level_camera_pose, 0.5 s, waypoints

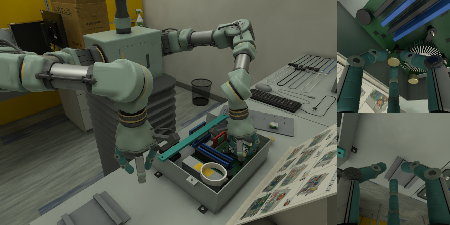R -81 403 398, 0 100 0, -71 0 -70, 32, tips 0 -24 146, 21 12 147, -21 12 147. L 247 522 585, 19 97 -13, -59 22 78, 28, tips 0 22 146, 19 -11 146, -19 -11 147. Base. Camera 587, -1 51 86, 100 2 0
R480601350500600500429500430032t500500500i500500500m500500500 L562631396519597487441522578028t500500500i500500500m500500500 B500500500

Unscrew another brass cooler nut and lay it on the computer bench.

Ri499500500 L562631396519597487441522578005t500489496i487508494m516509494
